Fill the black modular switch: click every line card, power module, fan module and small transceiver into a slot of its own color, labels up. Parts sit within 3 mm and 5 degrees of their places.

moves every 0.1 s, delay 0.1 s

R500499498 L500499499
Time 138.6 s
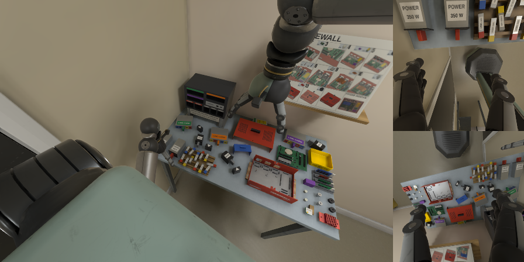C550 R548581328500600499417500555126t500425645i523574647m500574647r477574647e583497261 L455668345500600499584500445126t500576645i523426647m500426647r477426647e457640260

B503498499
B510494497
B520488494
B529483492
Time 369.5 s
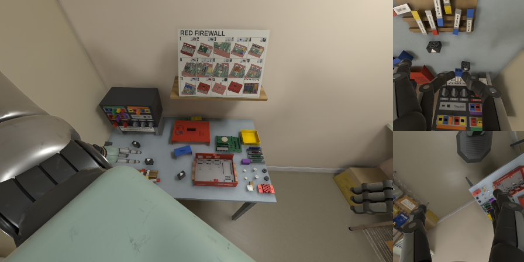C550 R605584262500600499417500555126t500425645i523574647m500574647r477574647e627505192 L407660347508586550401501515011t500515645i523409638m500486647r477410638e391524315

L467476533500497501500
L467476533501496501500
L467477534501496500500
L468477533500497500500
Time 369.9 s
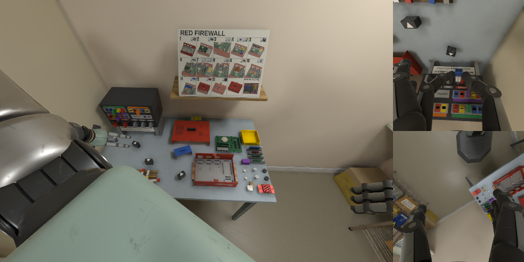C550 R605584262500600499417500555126t500425645i523574647m500574647r477574647e627505191 L392650362505586550401500510011t500515645i523409638m500486647r477410638e395514314

L467476533500497500500
L468477533500496500500
L472480534
L478483533501498501500
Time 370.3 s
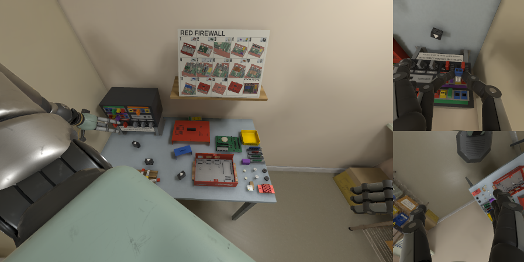C550 R605584262500600499417500555126t500425645i523574647m500574647r477574647e627505191 L377640379503586550400501505011t500515645i523409638m500486647r477410638e397511312

L488490527
L497496521
L500499512
L501499503
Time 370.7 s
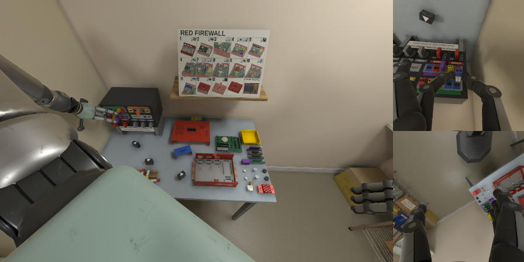C550 R606584262500600499417500555126t500425645i523574647m500574647r477574647e627505191 L374638389502586551400500504011t500515645i523409638m500486647r477410638e396512313

L501499499
hold
hold
hold
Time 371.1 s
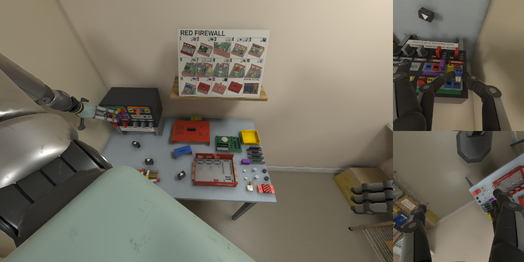C550 R606584262500600499417500555126t500425645i523574647m500574647r477574647e627505191 L374638390502586551400500504011t500515645i523409638m500486647r477410638e396513314

hold
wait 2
L501498497
hold
hold
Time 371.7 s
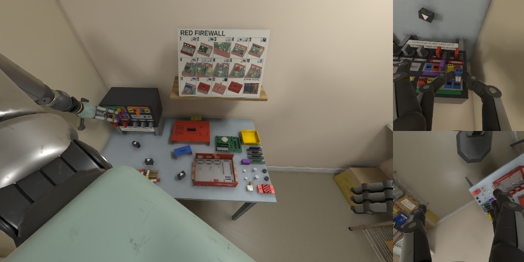C550 R606584262500600499417500555126t500425645i523574647m500574647r477574647e627505191 L374638389502586551400500504011t500515645i523409638m500486647r477410638e396513314

hold
L500498501500501498500
L500498502501501497500
L500498502502501498500
L500498501502501499500
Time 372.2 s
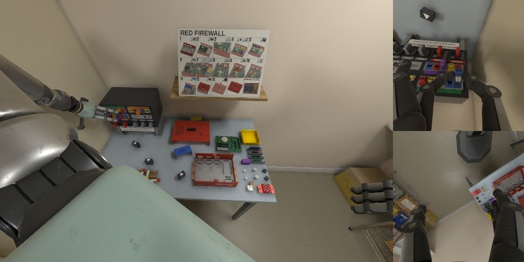C550 R606584262500600499417500555126t500425645i523574647m500574647r477574647e627505191 L374638390504586551400502505011t500515645i523409638m500486647r477410638e395514314

L501498501501501499500
L501498500
hold
hold
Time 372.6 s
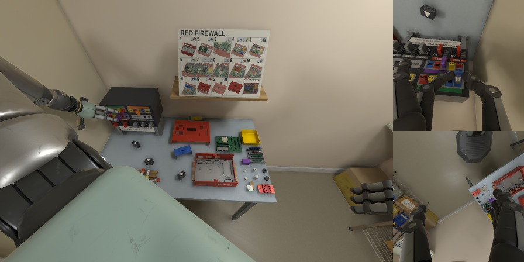C550 R606584262500600499417500555126t500425645i523574647m500574647r477574647e627505191 L374637391506585552400503506011t500515645i523409638m500486647r477410638e395515313

hold
L500498501
L500498502
L501499503
L501499503
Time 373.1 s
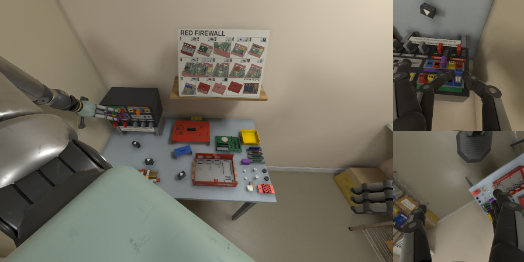C550 R606584262500600499417500555126t500425645i523574647m500574647r477574647e627505191 L374637392506585552400503506011t500515645i523409638m500486647r477410638e395515314

L500499503
L500499502
L501498501
hold
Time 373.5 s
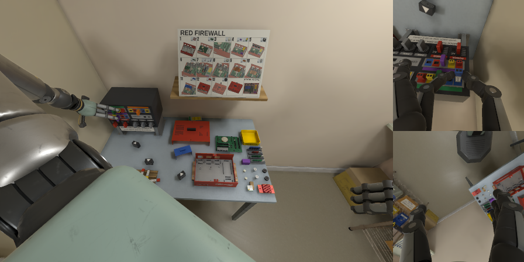C550 R606584262500600499417500555126t500425645i523574647m500574647r477574647e627505191 L374637394506585552400503506011t500515645i523409638m500486647r477410638e395516314

hold
L500499498
hold
L500499501501501500500
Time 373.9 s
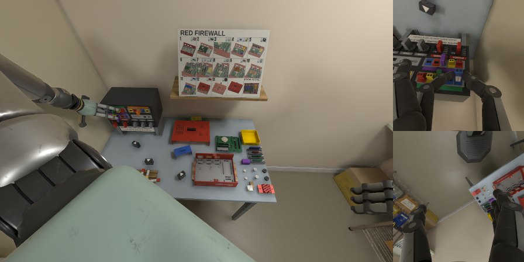C550 R606584262500600499417500555126t500425645i523574647m500574647r477574647e627505191 L374637394506585552400503506011t500515645i523409638m500486647r477410638e395516314

L501499503
L501499504501500500500
L500499504501500500500
L500499502
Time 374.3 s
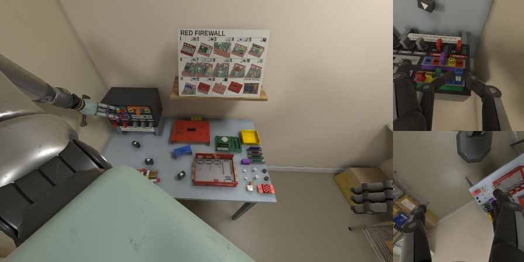C550 R606584262500600499417500555126t500425645i523574647m500574647r477574647e627505191 L374637396506584553400503507011t500515645i523409638m500486647r477410638e394517314

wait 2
Lt500497499m500505498
Lt500499500m500502500
Lt500501500m500499500
hold
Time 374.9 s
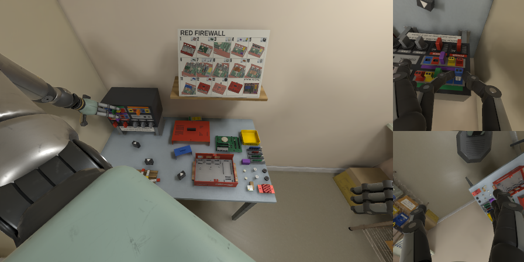C550 R606584262500600499417500555126t500425645i523574647m500574647r477574647e627505191 L374637397506584554400503507012t500516646i523409638m500486647r477410638e394517315

Lt500501500m500499500
Lt500501500m500499500
Lt500503500m500497500
Lt500506499i500496498m500494499r500496497
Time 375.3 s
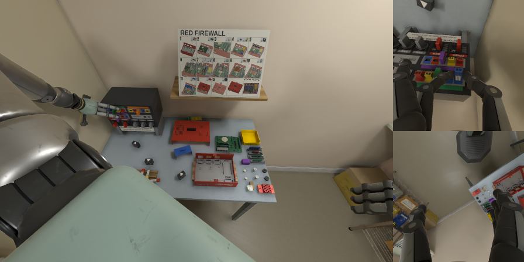C550 R606584262500600499417500555126t500425645i523574647m500574647r477574647e627505191 L374637397506584554400503507015t500517646i523409638m500484647r477410638e394517315

Li500492495m500495499r500492495
Li500492494r500491493
Li500494495m500499500r500493494
Li500496496r500496497
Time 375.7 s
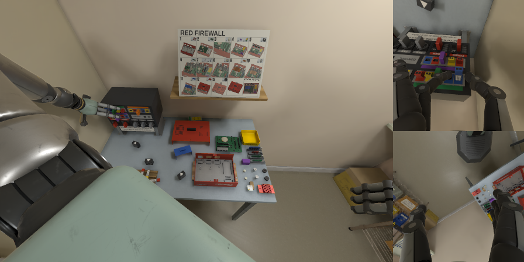C550 R606584262500600499417500555126t500425645i523574647m500574647r477574647e627505191 L374637397506584554400503507025t500522645i523402633m500479646r477401633e394517315

Li500497497
L500498494501504500500i500498498
L500498489501508501500
L500499484502512501500r500498498
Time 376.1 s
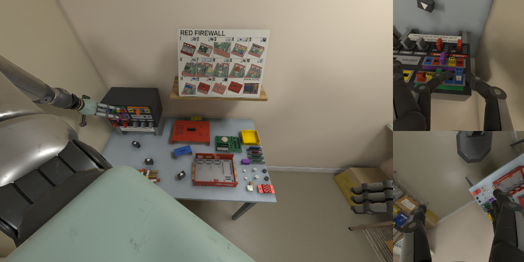C550 R606584262500600499417500555126t500425645i523574647m500574647r477574647e627505191 L374637395509584554401503513026t500522645i523398630m500479647r477398630e394517314

L501500481502514501500r500499499
L505501483502515500500
L509502488502515500500
L510502492502512500500
